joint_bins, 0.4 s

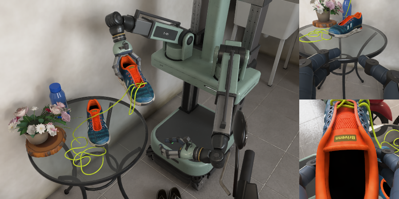R joints 5 117 92 35 -104 29, 551 -80 1005, 20 54 -82, 93 -36 -2, 73, tips 0 -48 146, 12 43 147, -12 42 146. L joints 26 76 179 74 -102 -17, 617 191 774, 18 -96 -21, -98 -18 0, 29, tips 0 24 145, 12 -22 146, -12 -22 146. Torso joints 460. Camera 1319 698 1758, -58 -50 -64, -65 76 1

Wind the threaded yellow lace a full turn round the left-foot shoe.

124 150 166 153 115 141 118 128 128 128 128 128 128 128 128 128 128 128 128 128 128 128 60 128 128 128 128 128 128 128 128 128 128
